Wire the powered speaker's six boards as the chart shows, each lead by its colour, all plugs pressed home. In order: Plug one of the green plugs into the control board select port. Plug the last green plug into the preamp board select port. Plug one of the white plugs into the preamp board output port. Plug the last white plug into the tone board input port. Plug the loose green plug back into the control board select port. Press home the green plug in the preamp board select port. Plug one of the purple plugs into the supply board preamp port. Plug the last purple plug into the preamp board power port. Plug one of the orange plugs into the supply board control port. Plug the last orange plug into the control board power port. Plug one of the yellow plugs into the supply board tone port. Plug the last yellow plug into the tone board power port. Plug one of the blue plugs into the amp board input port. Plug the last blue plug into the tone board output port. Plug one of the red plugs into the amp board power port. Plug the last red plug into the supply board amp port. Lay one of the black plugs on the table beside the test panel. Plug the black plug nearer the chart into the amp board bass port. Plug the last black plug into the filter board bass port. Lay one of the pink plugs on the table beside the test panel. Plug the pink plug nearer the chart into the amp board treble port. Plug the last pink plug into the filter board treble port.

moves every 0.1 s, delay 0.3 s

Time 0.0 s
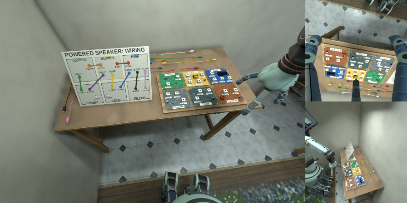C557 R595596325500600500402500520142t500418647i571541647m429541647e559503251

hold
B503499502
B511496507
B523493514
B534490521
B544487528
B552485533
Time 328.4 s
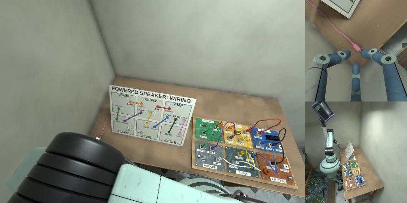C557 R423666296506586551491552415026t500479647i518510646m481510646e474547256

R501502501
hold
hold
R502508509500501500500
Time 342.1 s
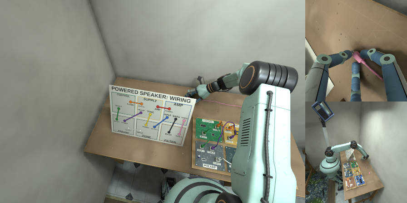C557 R562679382437577512575564486018t500483647i515507646m484508646e582567320

Rt500506500i500502500m501502500
Rt500503499i495500498m505500498
Rt500505497i491497496m509498496
hold
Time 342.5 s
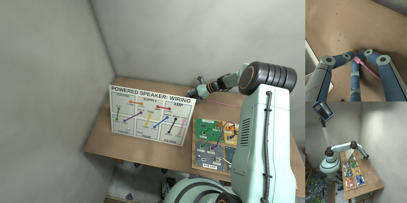C557 R563680382437577512575564486010t500489647i513505647m486505647e582568320

R500502500i491497496m509497496
Ri491497496m510497496
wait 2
R500500500t500508496i487495493m513496493
R501497500t500509495i486495492m514495492
R505491498502499498500t500510495i485494492m515494492
R511484496505497496500i483494491m517494491
R518477494508496494500i482493490m518493490
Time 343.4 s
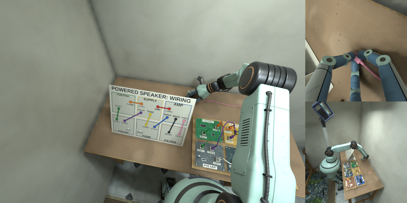C557 R563679382437577512575564486007t500491646i512504646m488504646e582567319

R524473493511494492500i481493489m519493489
R531469491513492489500t500507496i479492487m520492487
R537468490515490487500m521492487
R544466489517488486500
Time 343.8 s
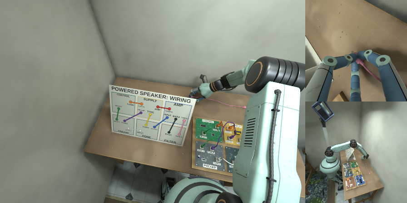C557 R569672380442580516580560496005t500494644i511504646m488504646e584556315

R548466489517487485500i478493487m521493487
R549466490517487485500
R549469490517487485500
R551470491516486485500m522493487
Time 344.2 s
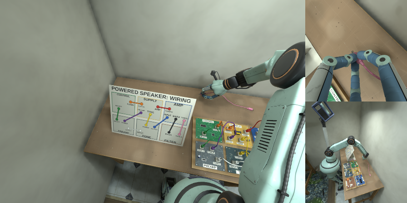C557 R587657376454584528589541522004t500494644i511504646m488504646e588540304

R553472492515486486500t500506497
R554473493515485486500m522494487
R555472493515484485500i478494487
R554471492514484485500
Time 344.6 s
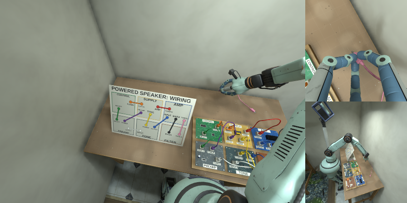C557 R609643373466584542587512547004t500494644i511504646m488504646e593532293

R554472490513484484500
R554473488512483484500t500505497i478494487m522495487
R553475486511483485500
R551477482511483486500i478495487
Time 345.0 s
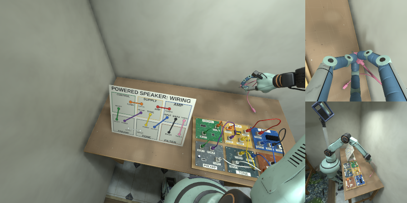C557 R633631369473580553573481566004t500494644i511505646m488504646e601530285

R550478478510484487500t500504498
R548482473508485488500
R546486470507485489500
R539493465506485490500i477495486
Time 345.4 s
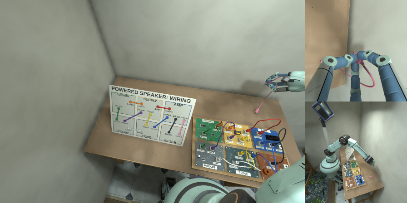C557 R656620362476576560547455576004t500495644i511505646m488505646e610533279

R531499461505485490500m523495487
R523505457504485488500t500503499
R516510454503484487500
R509516452502483486500
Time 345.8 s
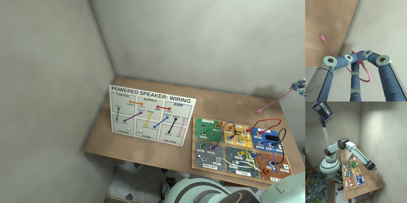C557 R675615348474574562520442579004t500494644i511505646m488504646e619538272

R504522450502483484500
R499525451502484486500t500502499
R497527453501485489500
R495529457501487492500i476495486
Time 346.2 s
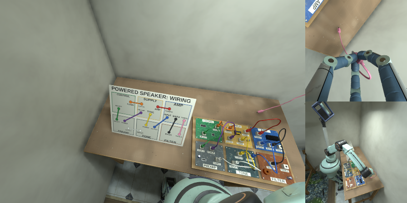C557 R681620327475577559488437577004t500494644i511505646m488504646e622536263

R494530461501490496500m524496486
R492532467500492499500
R491534474500494501500t500501499
R491536482501497503500
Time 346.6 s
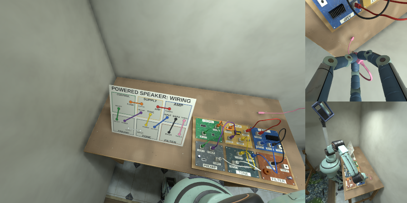C557 R679633307475579556463438570004t500494644i511505646m488504646e625536256

R492537487501499503500t500501500
R494534492500499502500i476496485
R496531496
R497526498
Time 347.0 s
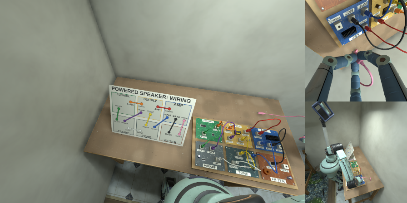C557 R676648297469577556460436566004t500494644i511505646m488504646e631544253

R498519499
R499513499
R500509499
hold
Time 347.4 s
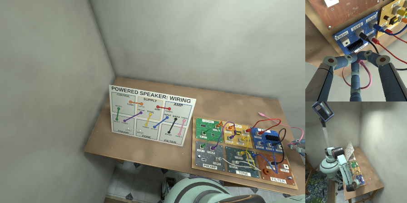C557 R674660295467577555460436566004t500494644i511505646m488505646e635550253

R500501500
hold
hold
hold
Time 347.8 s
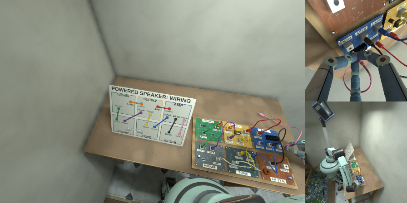C557 R674664295467577555460436566004t500494644i511505646m488505646e635552253

R500500500500500501500
hold
hold
R500502501500499499500
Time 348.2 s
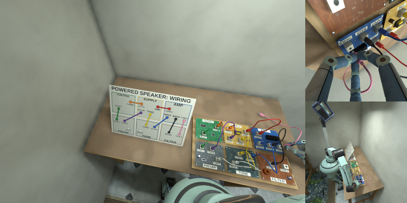C557 R674664295467577555460436566004t500494644i511505646m488505646e636552253

R500504502
R500505502501499499500
R500506501
R500506500500500500500
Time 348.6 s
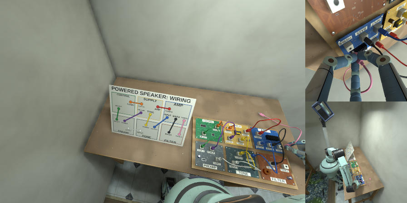C557 R674664295467577555460436565004t500494644i511505646m488505646e636553254

R501505500
R500503500
R500503500
hold
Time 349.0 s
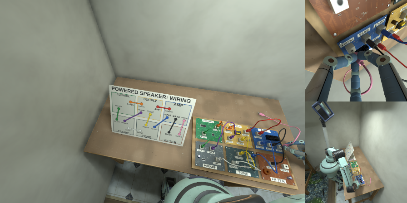C557 R674667295467577555459436565004t500494644i511505646m488505646e637554254

hold
Ri476495486
hold
hold
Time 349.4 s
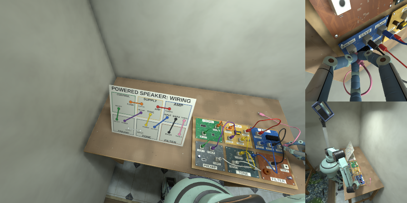C557 R674667295467577555459436565004t500494644i511505646m488505646e637555254

Rt500505497i468490476m532491477
R499502501t500507496i467489474m533490475
R499503501i467489475m534490475
R500504501t500505497i469491477m532492477
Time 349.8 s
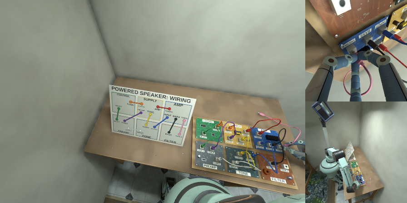C557 R674667295467577555459436565004t500494644i511505646m488505646e637555254

R500506500
R500506500t500505498
R500507501t500504498
R499507501
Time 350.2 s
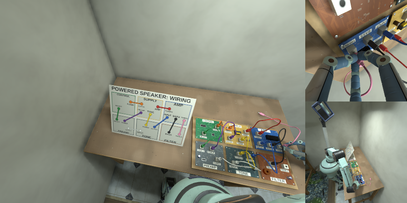C557 R674668295467577555459436565003t500495643i511505645m488505645e637556254

R499506501
Rt500503499
Ri468491477m533492477
hold
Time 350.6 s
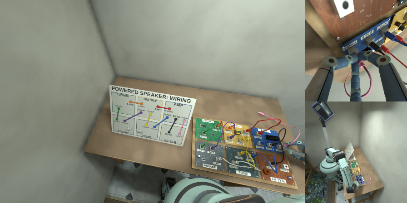C557 R674670295467576555459436565003t500496643i511505645m488505645e638556254

hold
R500505501t500502499
R500506501
R499507501m533492476
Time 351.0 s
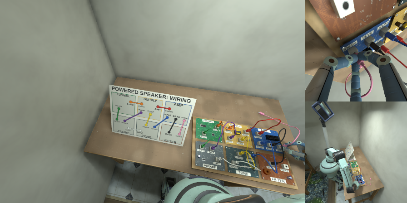C557 R674670295467576555459436565003t500496644i511506645m489505646e638556254

R499507501
hold
hold
R499504502t500501500i476492485m525492485
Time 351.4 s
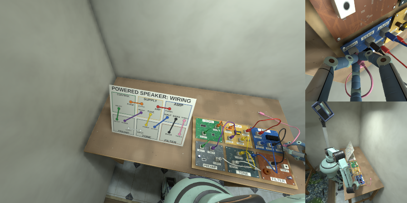C557 R674670295467576556459435565003t500497643i511507645m489506645e638557254

R500502502t500501500i492498497m508498497
R500500501t500499500i501501500m499501500
R501499499t500497500i502502500m497502500
R503493496t500493500i504503500m496503500
R506486493t500486502i507505500m493505500
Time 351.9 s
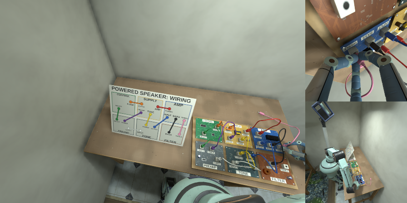C557 R674669295467577555459436565005t500496644i512507646m487507646e638556254

R508476488499500499500t500487502i508505500m494504500
R509469484498500499500t500491502i504502500m498501500
R509459483496500498500i500499501
R509453484493501497500t500498501
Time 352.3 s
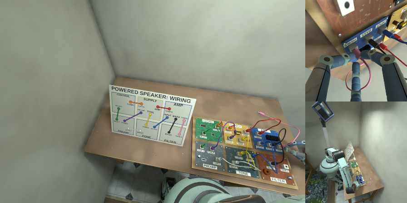C557 R676664292468577555459436565024t500483645i519511646m481511646e636553252

R507453489490504498500m501500501
R504458496488508501500
R503469505487515505500
R502480512486521509500
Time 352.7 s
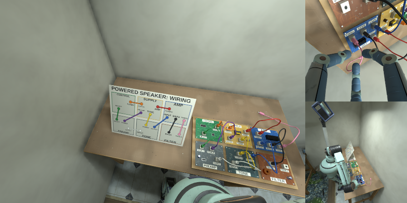C557 R680644285472583548459445572026t500479646i519511647m481510646e629539249

R502490518486527512500
R502497522486532513500
R502500524487534514500
R502501524489535515500
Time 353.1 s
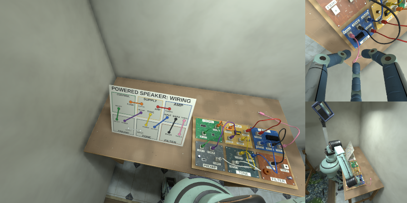C557 R681635289475589538490459590026t500479646i519511647m482511647e624534253

R502501525490536515500
R502501526491535515500
R502501527492535516500
R502501527492535516500
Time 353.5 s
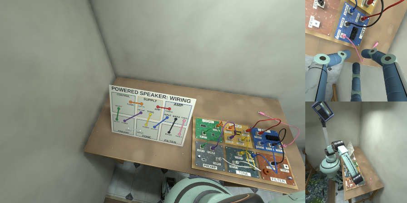C557 R682635300474590535545479587026t500479646i519510647m482511647e624537259

R503500525491535516500
R502500524491534516500
R502499526491534516500
R502500527491534516500
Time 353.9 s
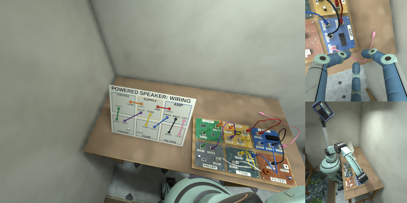C557 R683635312471588537585505552026t500479646i519510647m482511647e626542264

R502503527491534517500
R502509526491534518500
R502518525492534518500
R503527523493533518500
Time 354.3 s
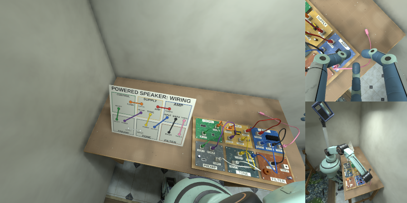C557 R684635323469587540595532502026t500479646i519510647m482511647e628548269

R503537522495530519500
R502545521496528518500
R500549519497524516500
R498546517499518512500
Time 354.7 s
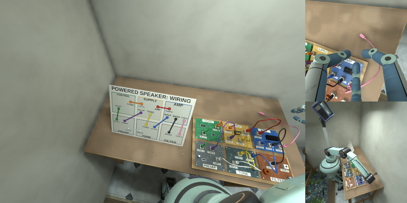C557 R685646334466582546572554456026t500479646i519510647m482511647e633561273

R497540513500511508500
R497531510500506504500
R497521507500503501500
R498512504
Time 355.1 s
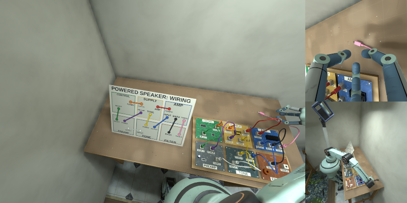C557 R684666341464577553545564438026t500479646i519510647m482511647e636578276

R499505501
hold
R500500500
hold
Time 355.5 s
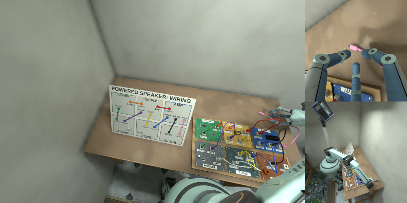C557 R683672344464577553543564436026t500479646i519510647m482511647e636583277

R499501502
R492505511500496500500
R486509520500492500500
R486512519500493500500
R491513512500496500500
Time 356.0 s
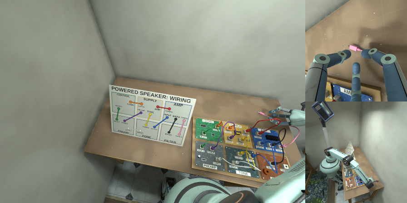C557 R682672345464577553543564437026t500479646i519510647m482511647e636584279

R495511506
R498508503
R499504501
R500502500
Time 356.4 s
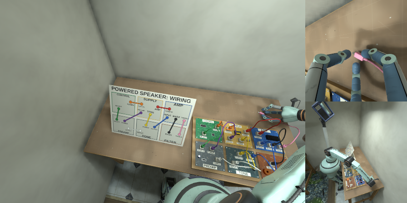C557 R677677351459577550549564441026t500479646i519510647m482511647e634592282

Ri500501500
Rm499501500
Rt500505500i495498500m504498500
hold
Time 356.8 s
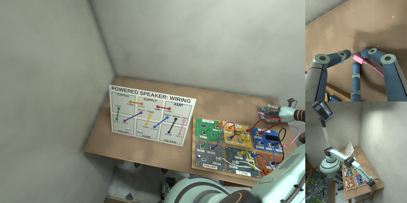C557 R677679352459577550548564441025t500479646i518510647m482510647e634593282

R501502500t500505500i495498500m504498500
R501502500t500505500i495498500m505498500
R500502500t500505500i495498500m505498500
Rt500505500i499501500m500501500
Rt500505500
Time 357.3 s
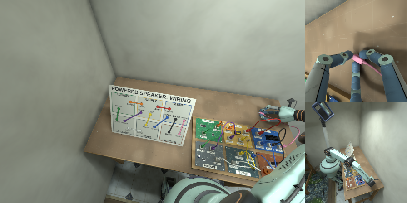C557 R677679352459577550548564441015t500485646i514507647m485507647e634594282

R500502500t500503500
Rt500502499i493498498m507498498
Rt500504497i490496496m511496496
hold
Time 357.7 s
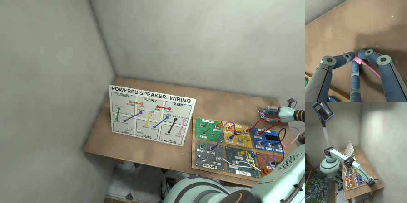C557 R677679352459577550548564441011t500490647i513506647m486506647e634594282

Rt500505497
Ri490497495m510497495
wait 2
R499497499t500507496i486495493m514495493
R499493498t500508496i485494492m516494492
R499483496501498497500t500507496i484494491m517494491
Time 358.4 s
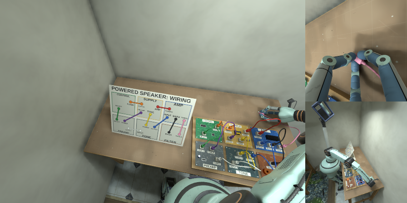C557 R677680352459577550548564441008t500491646i512505646m487505646e634594282

R498473495502496495500i482493490m518493490
R498463493502494492500t500506497i481493489m519493489
R497456491503491490500i480492488m520493488
R495450486505487487500t500507496i479492487m522493487
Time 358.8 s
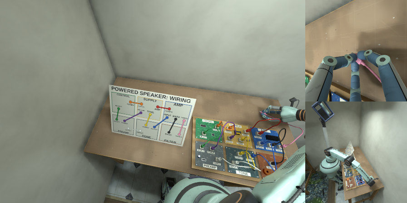C557 R676673350461577550553563443005t500494644i512505646m488504646e633583282

R493447482506484484500
R492447478506479482500
R491448473506475481500i478492487
R491453468507472480500t500506497m522493487
